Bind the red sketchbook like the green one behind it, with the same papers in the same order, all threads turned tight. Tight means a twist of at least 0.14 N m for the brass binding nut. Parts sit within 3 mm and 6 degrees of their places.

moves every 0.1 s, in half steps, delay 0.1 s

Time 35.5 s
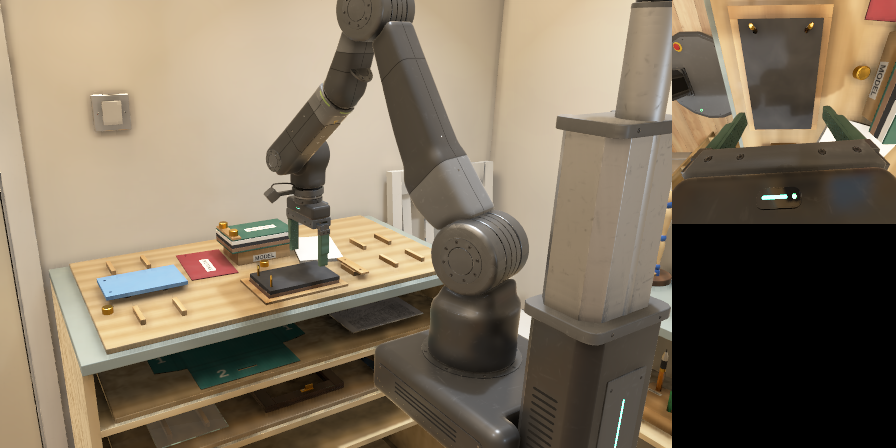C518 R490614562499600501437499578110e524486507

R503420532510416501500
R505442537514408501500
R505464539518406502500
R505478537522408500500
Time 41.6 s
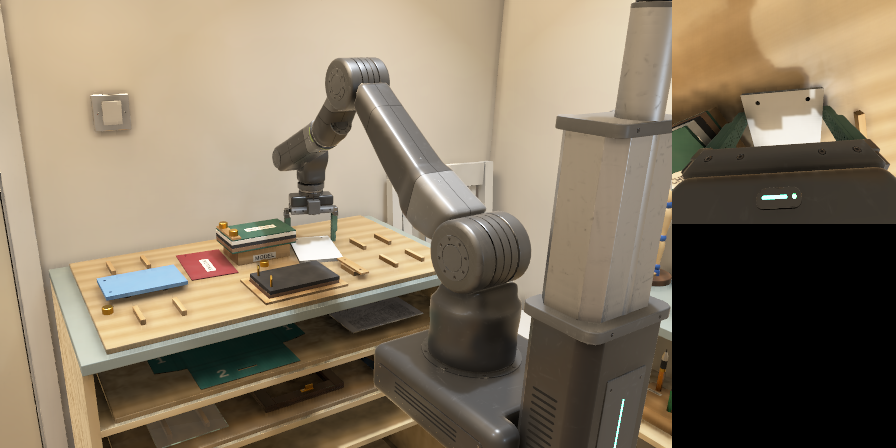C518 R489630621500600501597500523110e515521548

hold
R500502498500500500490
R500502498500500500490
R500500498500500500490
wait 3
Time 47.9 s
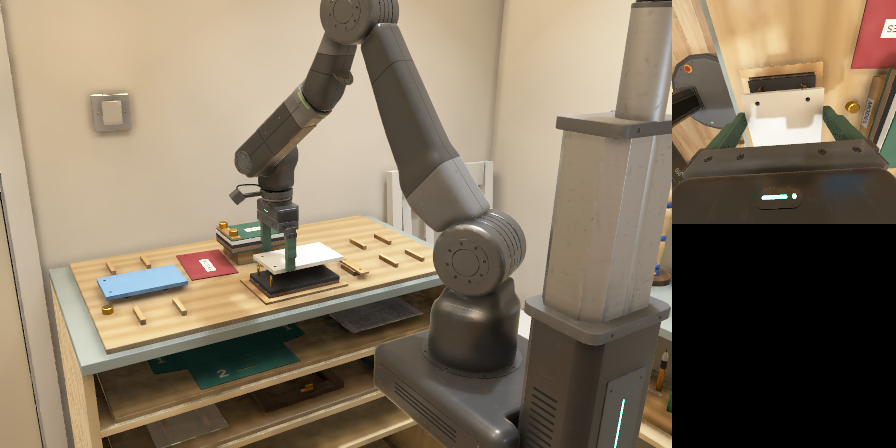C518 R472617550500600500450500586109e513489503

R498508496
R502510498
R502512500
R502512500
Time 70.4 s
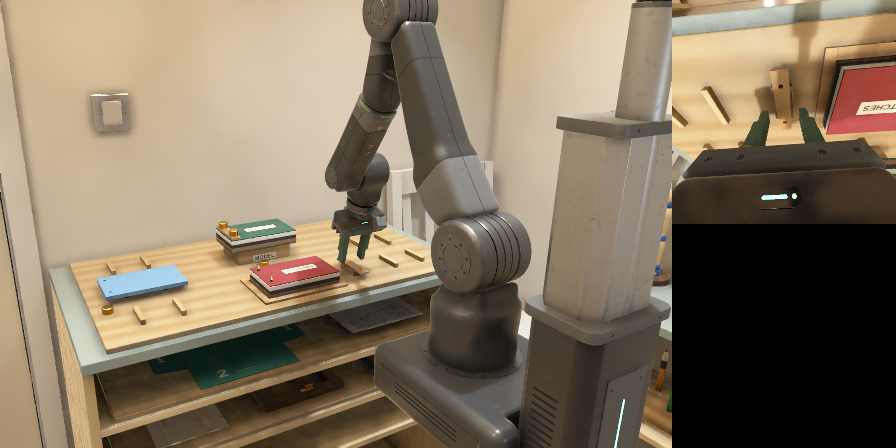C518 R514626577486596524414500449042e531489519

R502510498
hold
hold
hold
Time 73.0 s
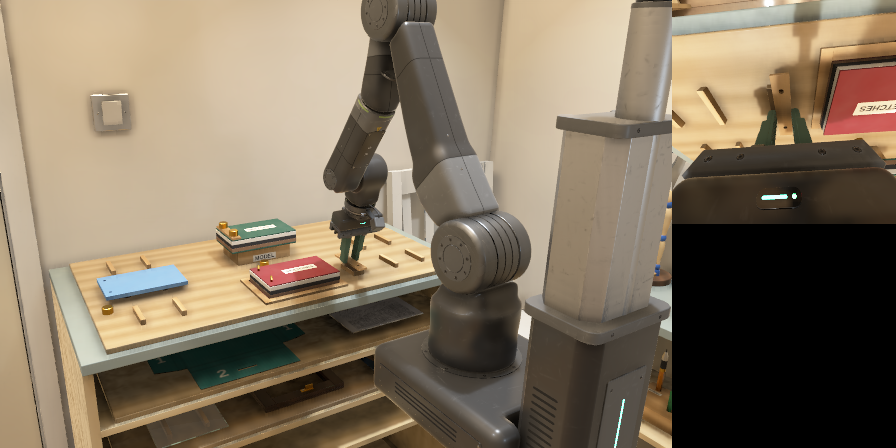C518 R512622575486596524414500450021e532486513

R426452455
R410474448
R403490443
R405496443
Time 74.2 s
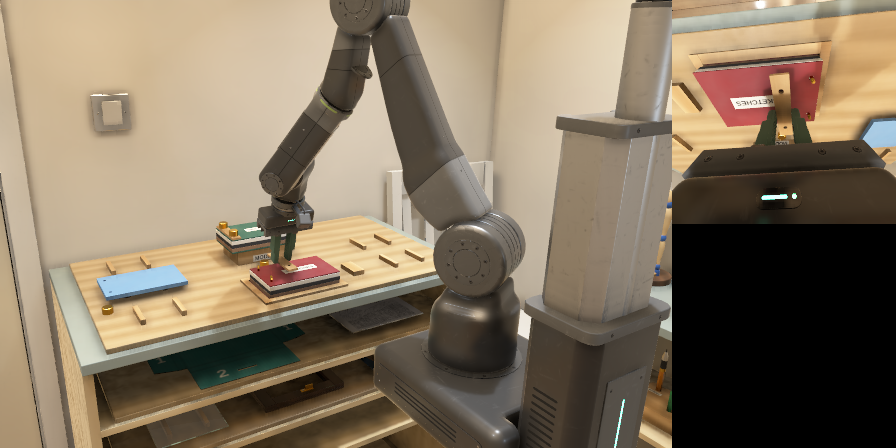C518 R475617553486596524414500449021e518485499

hold
hold
R502498500
hold
R502498500
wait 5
R485500489
R470500479
R462500474
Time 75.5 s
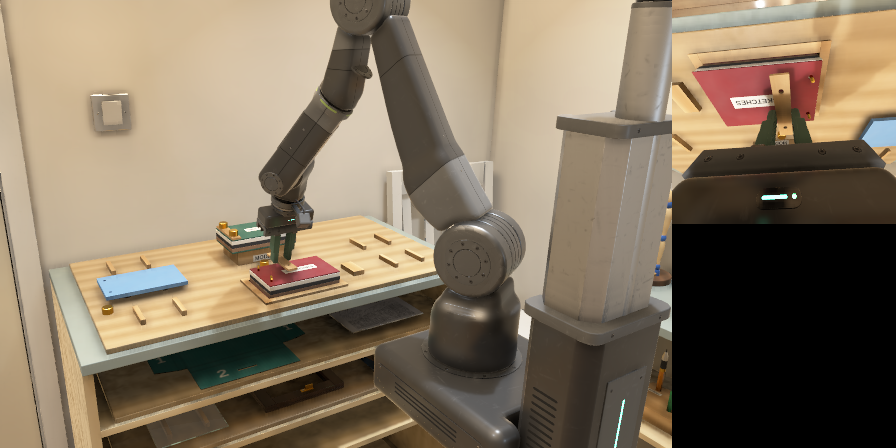C518 R473617552486596524414500450021e516486498

R466502477
R477504484
R489504491
R496508498
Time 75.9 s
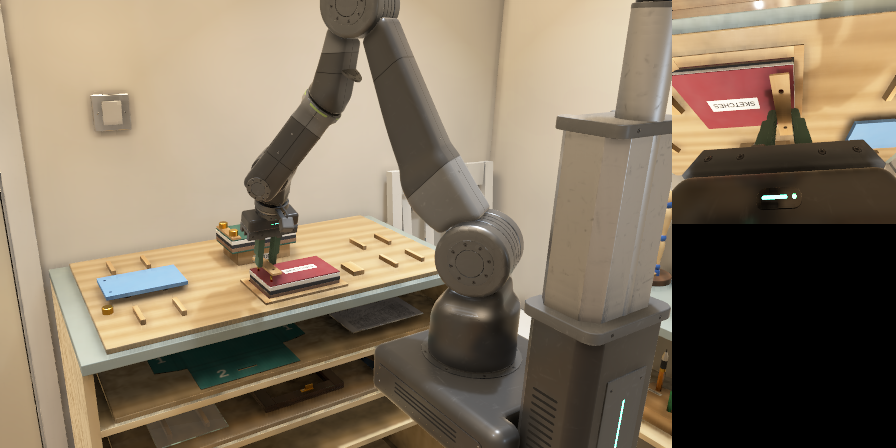C518 R466617548487596524414500450021e513487496

R500510500
R502512500
R504512498
R502510498
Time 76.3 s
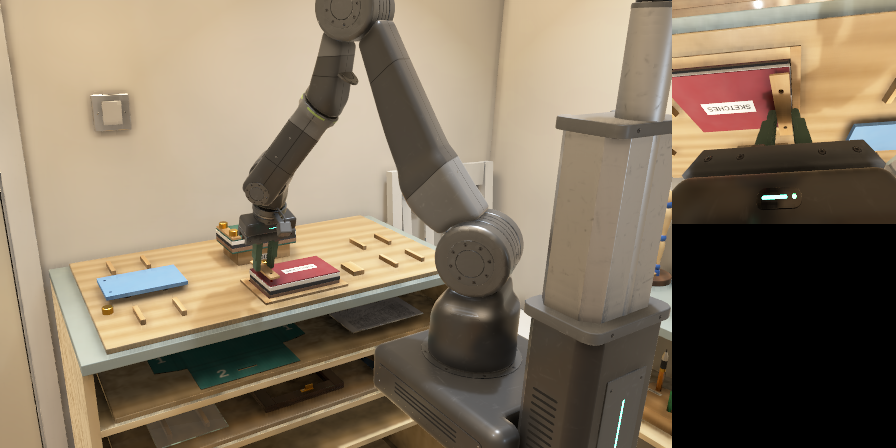C518 R466620548486596524414500449021e511488497

R502506500
R502502498
hold
R502498500
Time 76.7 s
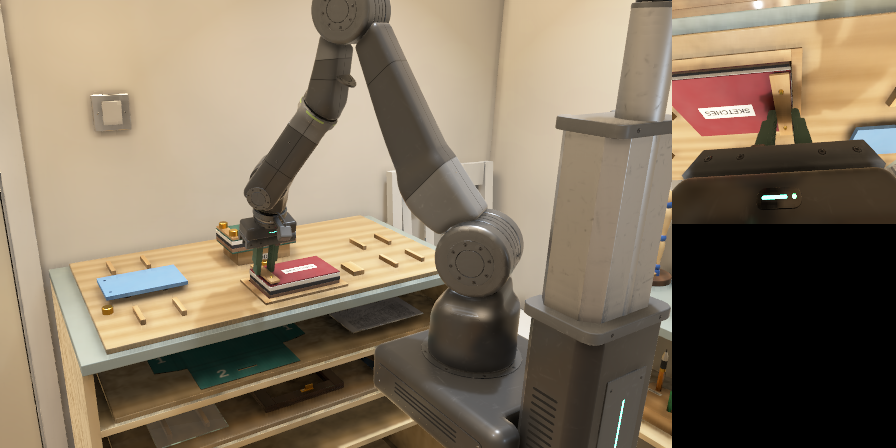C518 R466621548486596524414500450021e510489497

R502498502
hold
R500500498
hold
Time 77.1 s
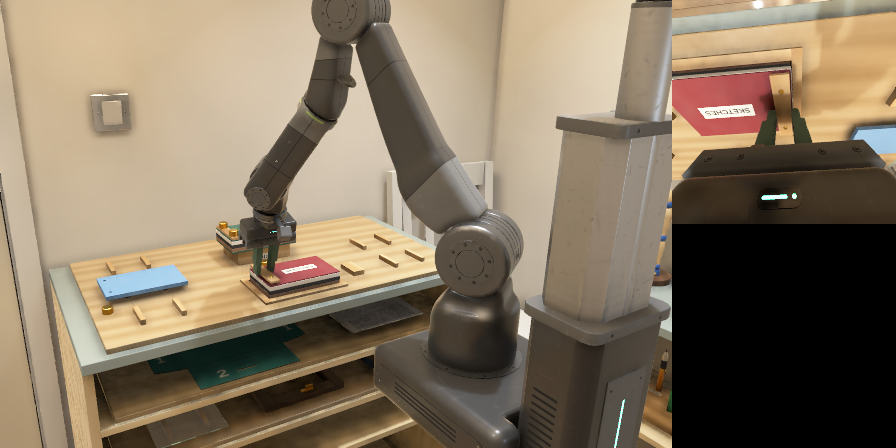C518 R466621548486596524414500450021e510489498

R502502498
R504504500
R504504500
hold
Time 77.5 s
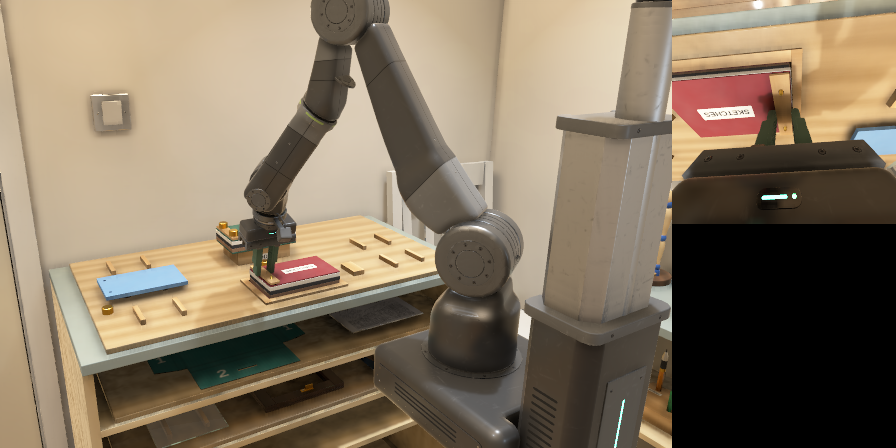C518 R466622548486596524414500449021e510489498

hold
R500500498500500500519
hold
hold
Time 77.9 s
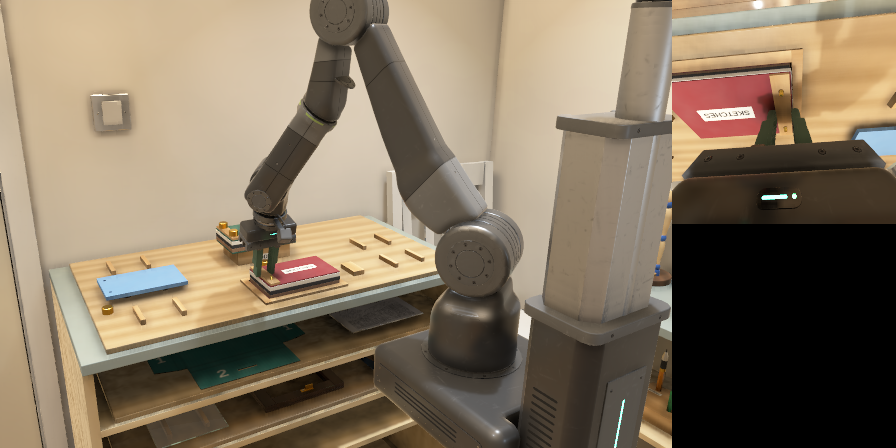C518 R466623548486596524414500450031e510490498

R502498500
hold
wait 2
R502492498
R502482498
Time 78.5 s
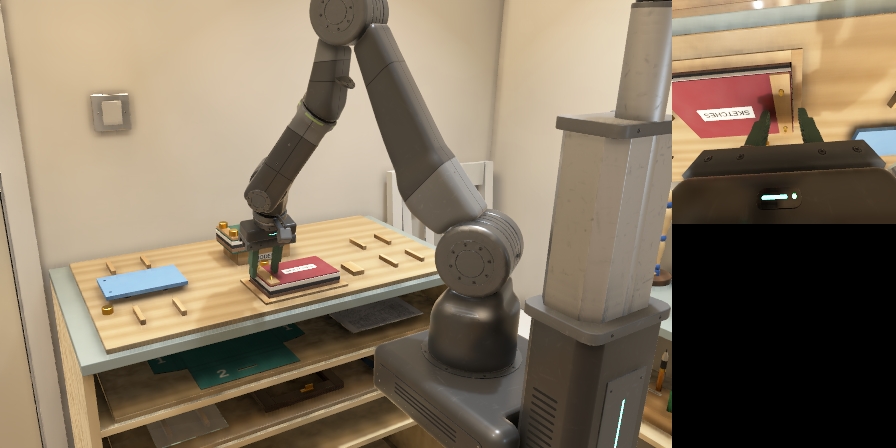C518 R466622548486596524414500450040e510489498

R502468500
R502458502
R502462518502498504500
R502472542505494509500
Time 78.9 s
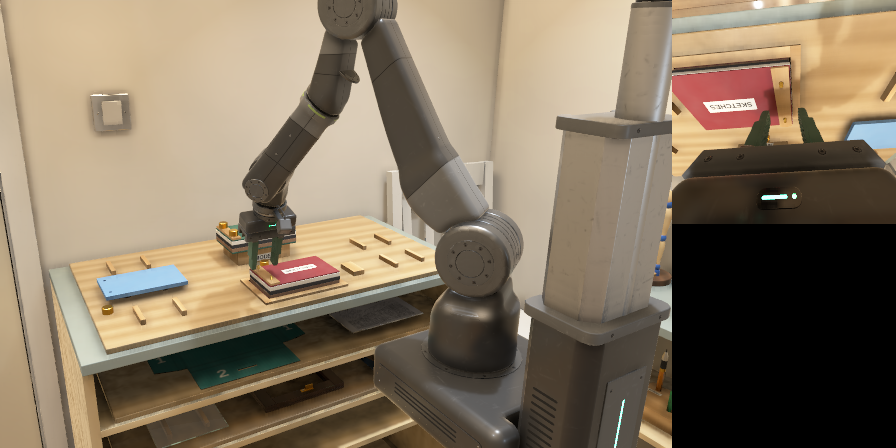C518 R466617548486596524414500449040e514487496

R501486578509490515500
R501496602512486519500
R501508604513486513500
R502514589510490503500
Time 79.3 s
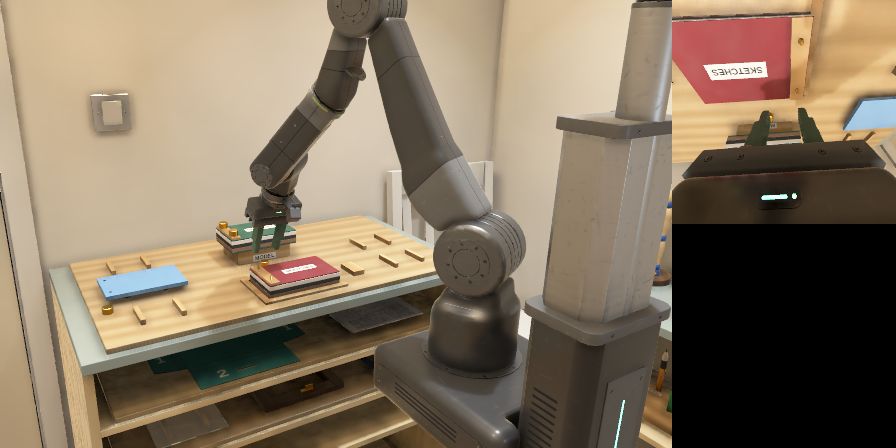C518 R465613563475593528418495443040e517487502

R501518560506494499500
R501516534504496498500
R503510514
hold
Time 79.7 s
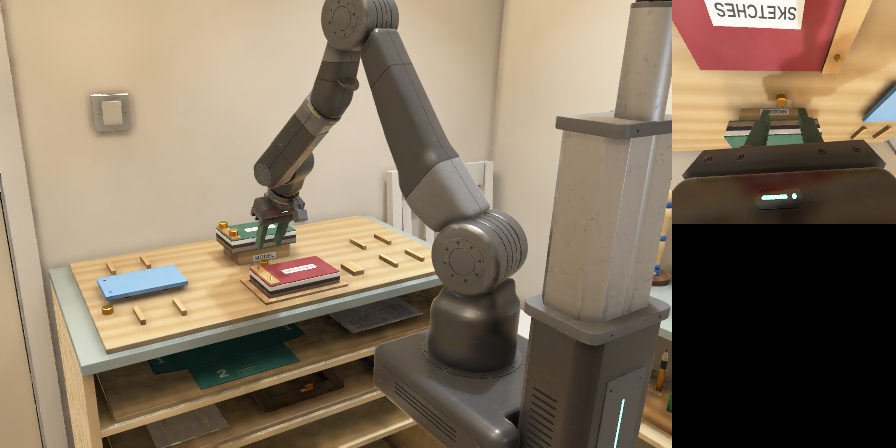C518 R465617578472591531421497438040e514492511

hold
hold
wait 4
R500504502494500495500
R497512506489500489500
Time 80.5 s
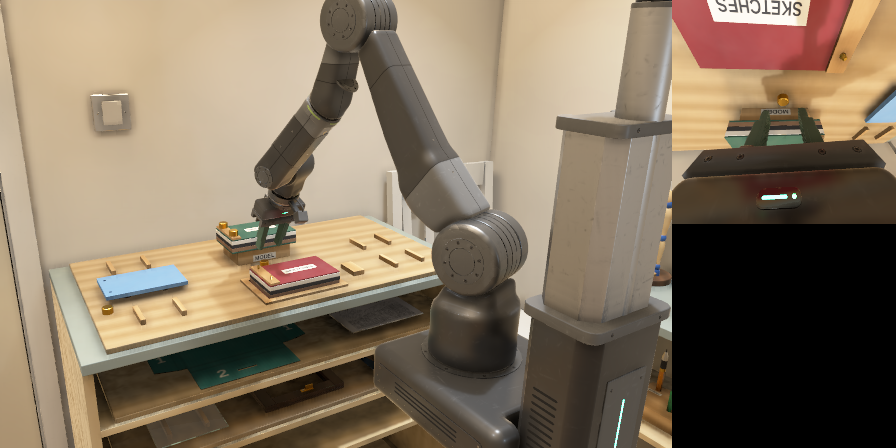C518 R465617578473591531421497438040e514493512

R495520510482500482500
R493524509474500478500
R491526511470500477500
R493528509472500477500
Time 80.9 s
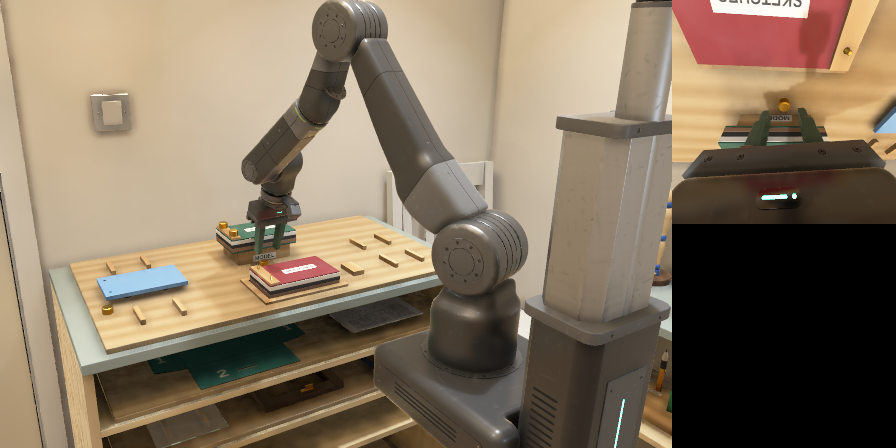C518 R464621580484597519421499438040e509498516

R495522508478500480500
R495518506483500484500
R498518504491500491500
R500520500
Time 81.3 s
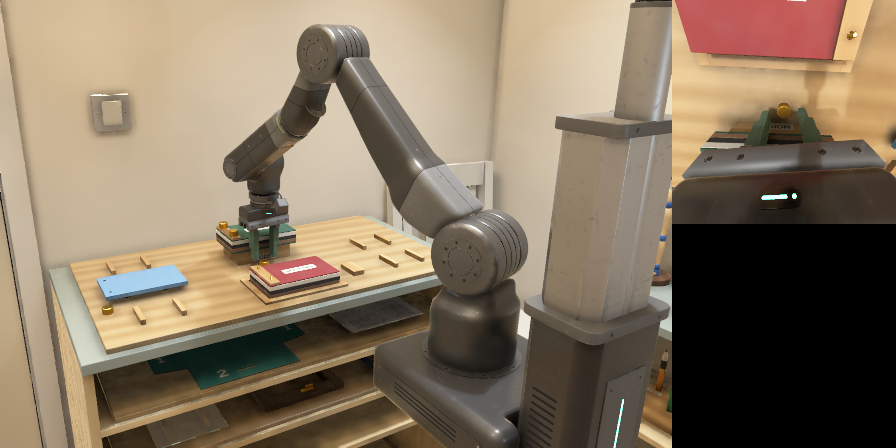C518 R462627582500600501421500439040e502509525

R502518498
R502512498
R502506500
hold
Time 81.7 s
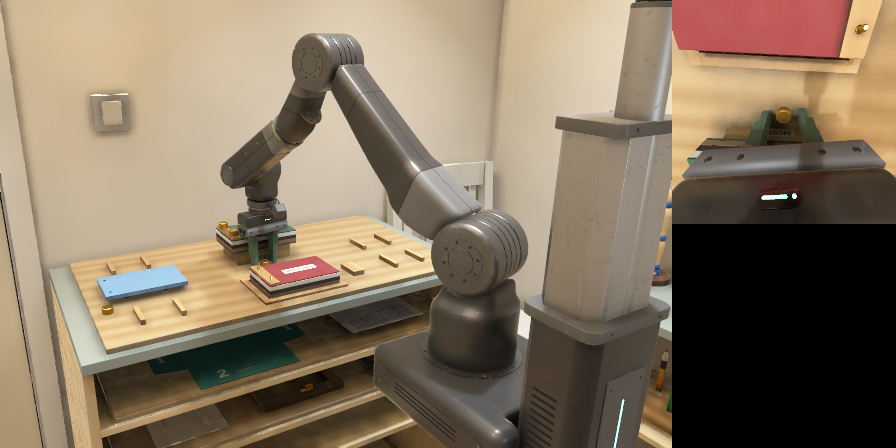C518 R462631582500600500421500438040e501510526

hold
R502498498
hold
hold
R502498500500500500460
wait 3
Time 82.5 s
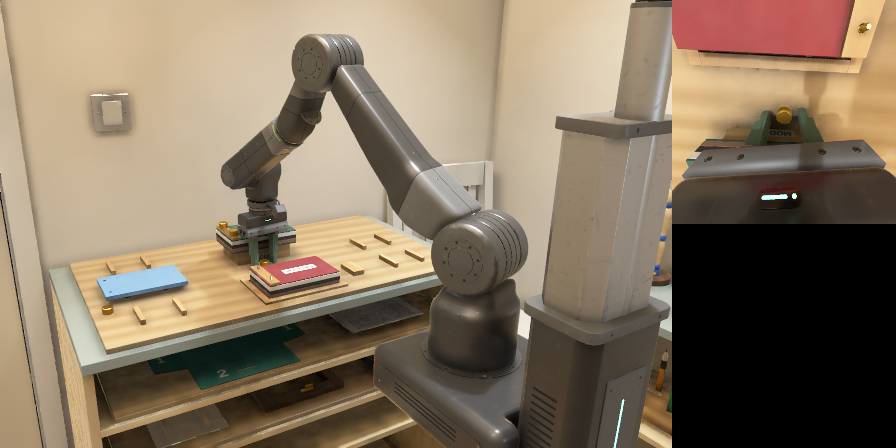C518 R462631583500600500421500438040e501510526

hold
hold
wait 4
R499480484500496500500
R497456472500488500500
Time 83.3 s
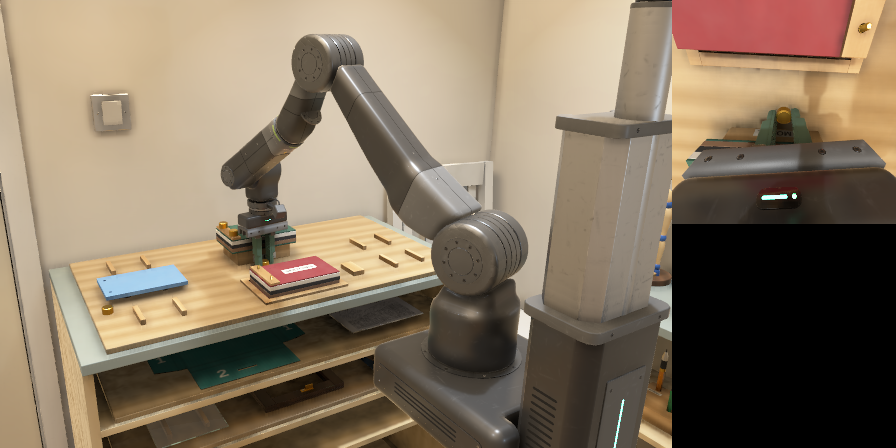C518 R462631582500600500421500438020e501509525

R497422470500466502500
R500404474500440500500
R502416474500416500500
R503442470500398500500
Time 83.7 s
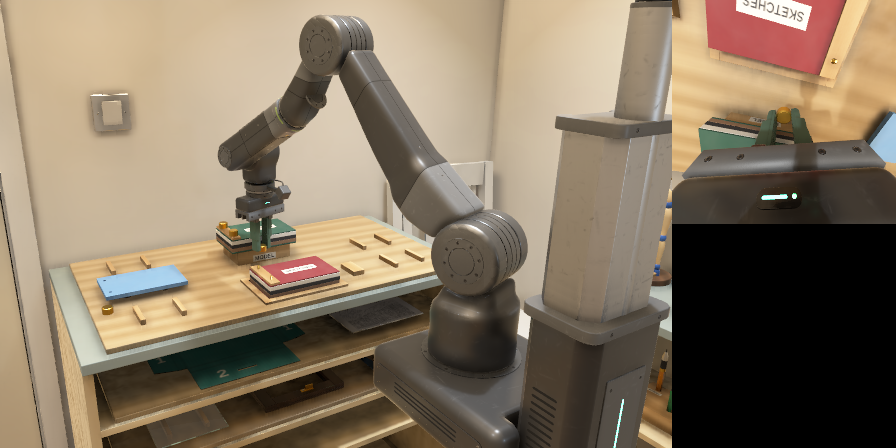C518 R462614576500600501446500416020e507499516

R503466470498392500500
R503480470500390500500
R503490470500390500500
R503494470500390500500
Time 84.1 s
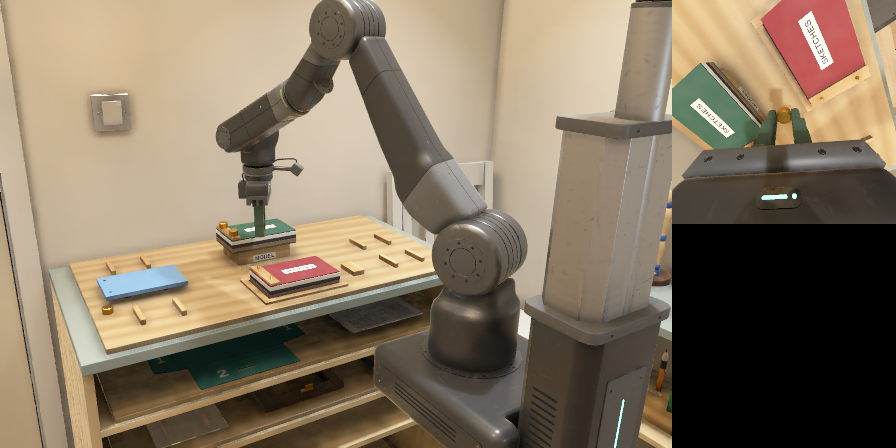C518 R462608570500600500524500403020e510494511

R503498470500390500500
R503498470500390500500
R503498470500390500500
R501498470500390500500
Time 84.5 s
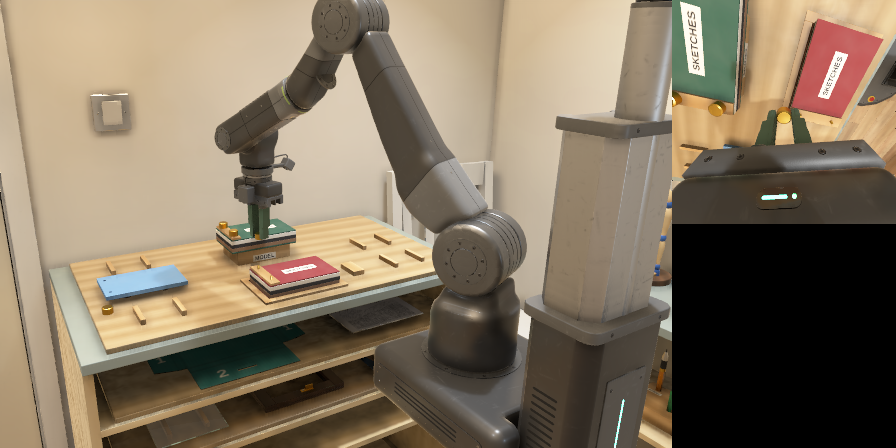C518 R462607563500600500587500451020e511492507

R503500470500390500500
R503504470500392500500
R503506472500400500500
R502508476500412500500
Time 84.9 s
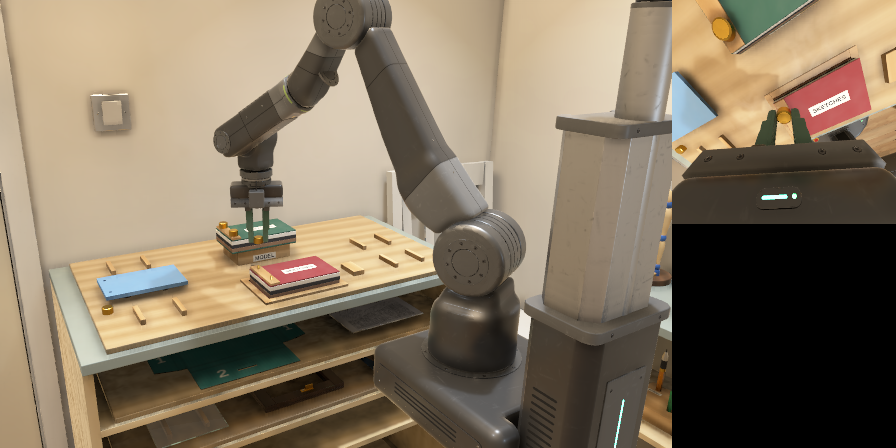C518 R462608558500600500598500521020e511491505

R504508482500436500500
R503508488500460500500
R503504494500480500500
R502500498
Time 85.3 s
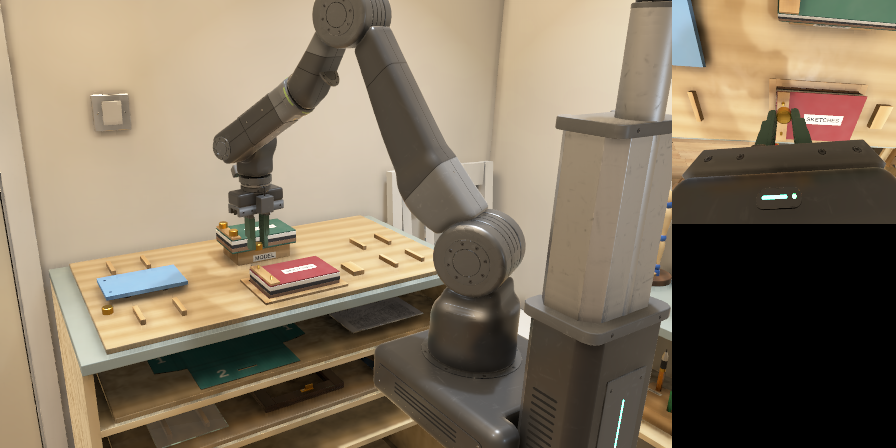C518 R462610554500600501575499566020e511491503

hold
hold
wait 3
R502510498500496500500
R502524498500492502500
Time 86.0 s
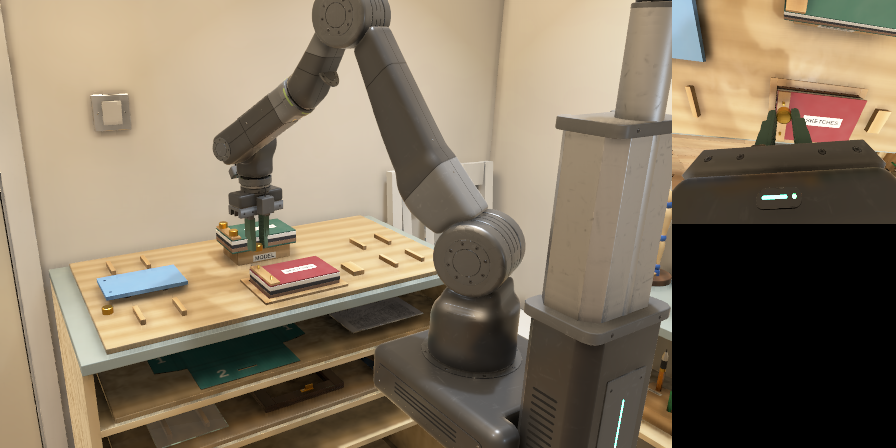C518 R462610554500600501574499567020e510491504

R502530498
R502528498500498500500
R502524498
R502516498
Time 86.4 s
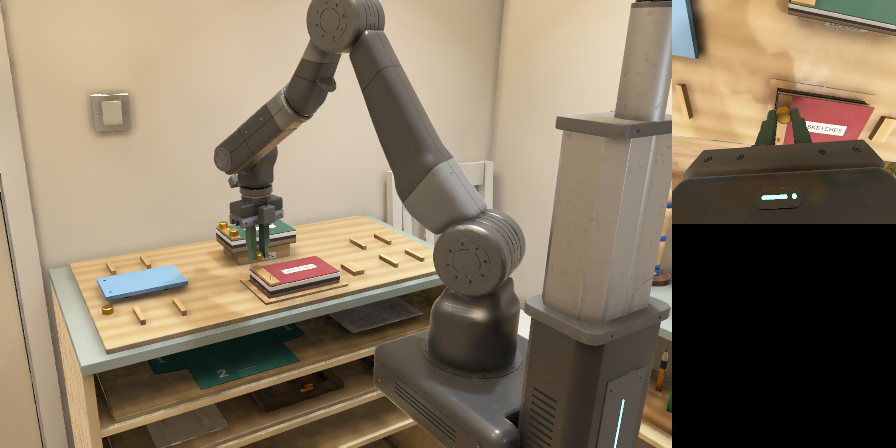C518 R462617554500600500572500570020e507494505

R502510498
R502510500
R502510500
R502506500
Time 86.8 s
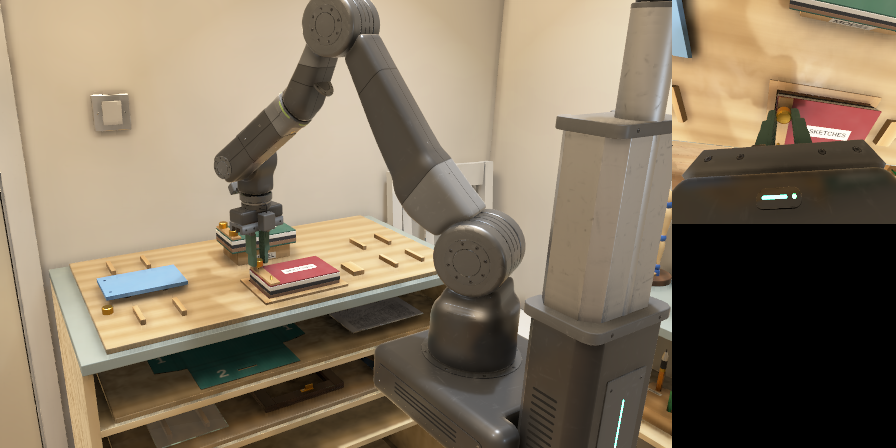C518 R462620554500600500571500570020e506495506

R502502498
hold
hold
R502502498500550500500
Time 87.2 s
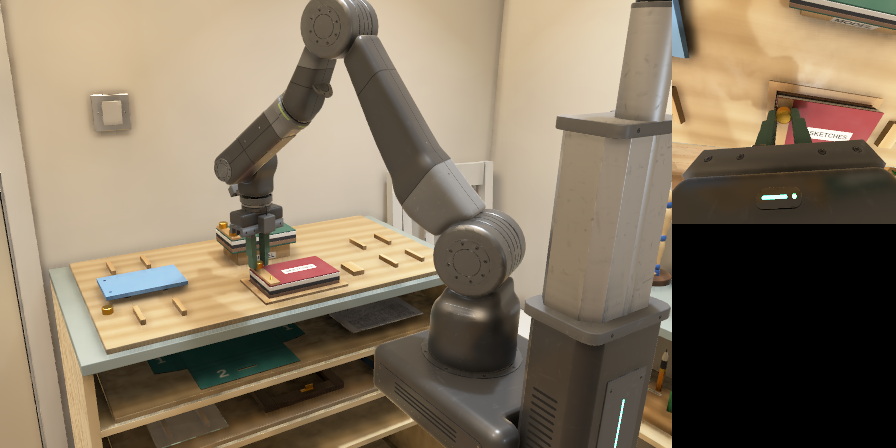C518 R462621554500600500571500570020e506495506

R502502498500600500500
R502502498500618500500
R502502500500620500500
R502502500500622500500
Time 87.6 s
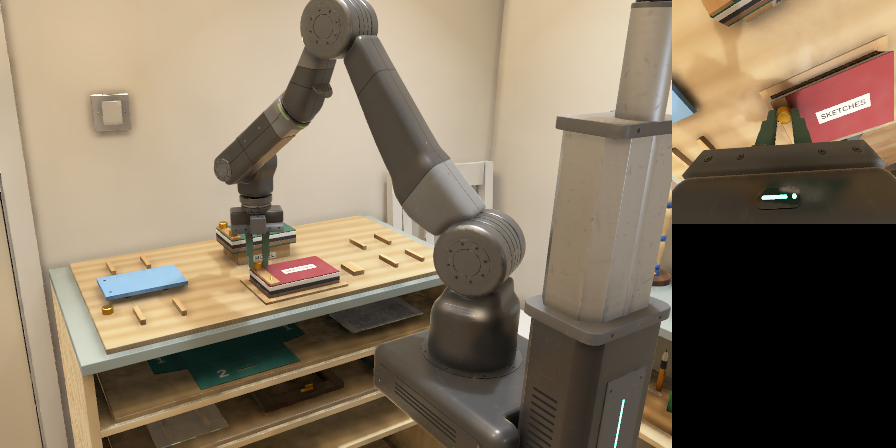C518 R462621554500600500600500509020e506495506

R502502500500622500500
R502502500500622500500
R502502500500622500500
R502502500500622500500
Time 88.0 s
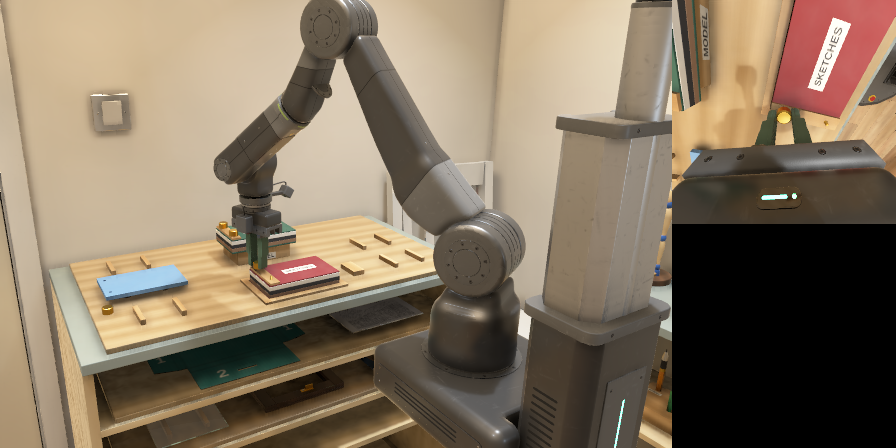C518 R462621554500600500560500420020e506495507

R502502500500620500500
R502502500500620500500
R502502500500622500500
R504502500500622500500
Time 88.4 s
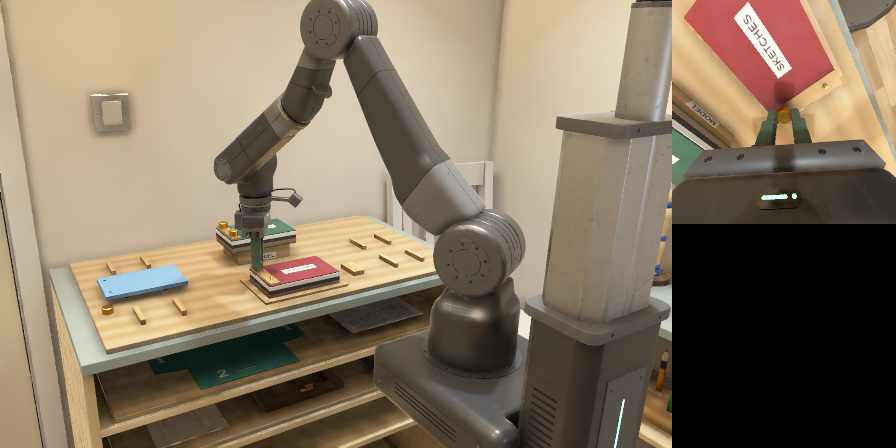C518 R462621554500600500476500403020e506495507

R504502500500622500500
R504502498500622500500
R504502498500622500500
R504502498500622500500
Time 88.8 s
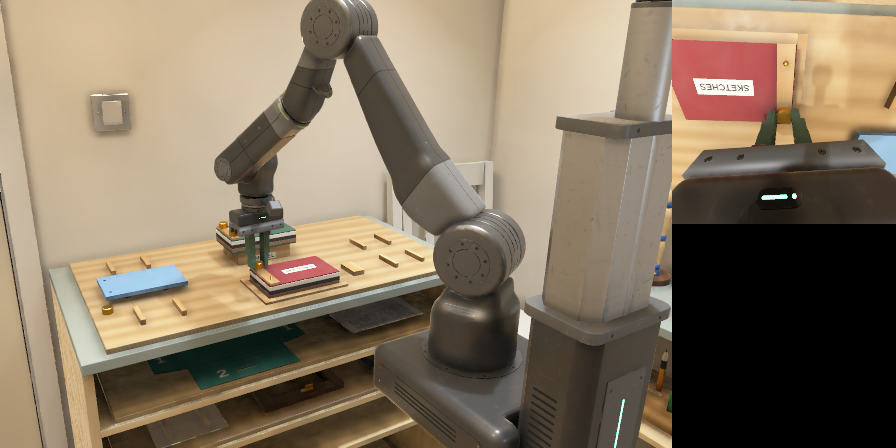C518 R462621554499600500414500449020e506495507

R504502498500622500500
R504502498500620500500
R502502498500620500500
R502502498500622500500
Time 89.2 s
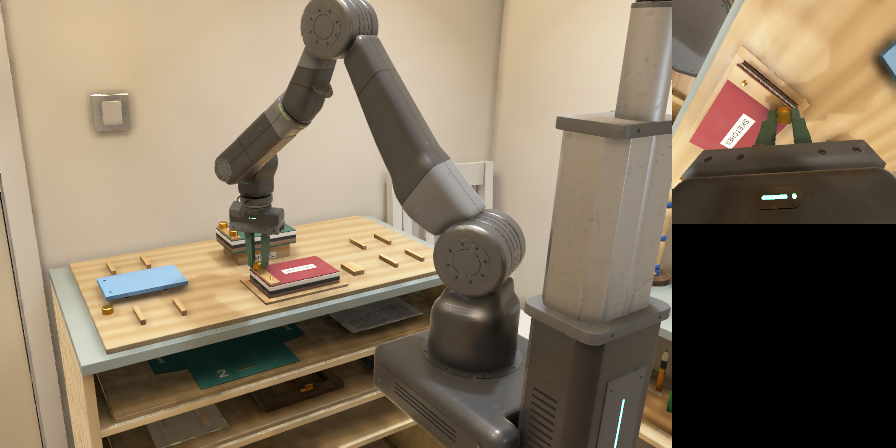C518 R462621554500600500406499535020e506495507

R502502498500622500500
R502502498500622500500
R502502498500622500500
R502502498500622500500
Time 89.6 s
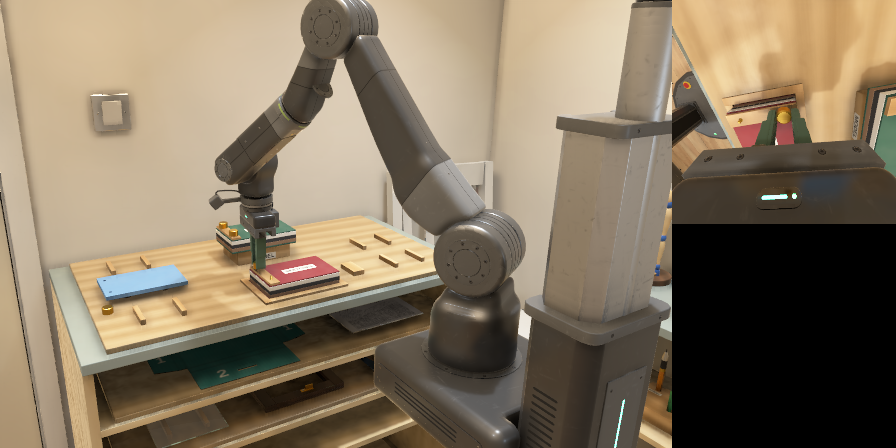C518 R463621554500600500480500598020e506495507

R502502498500612500500
R502502498500572500500
hold
hold
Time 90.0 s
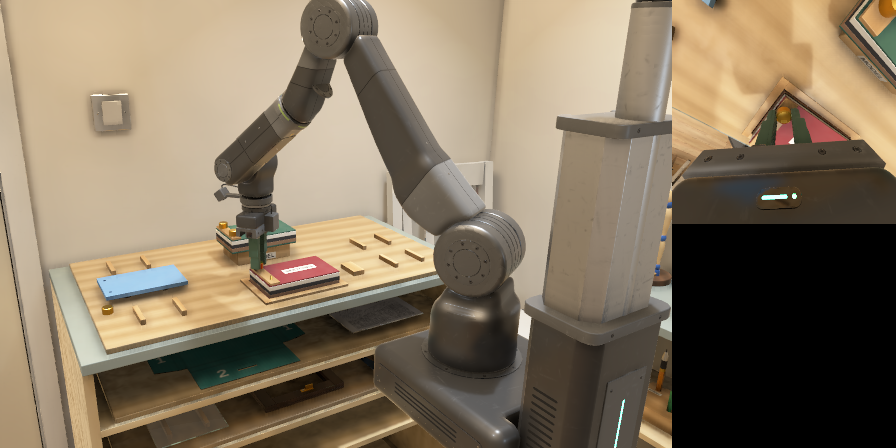C518 R463621554500600500533500594020e506495507

hold
R502502498500502500510
hold
hold
hold
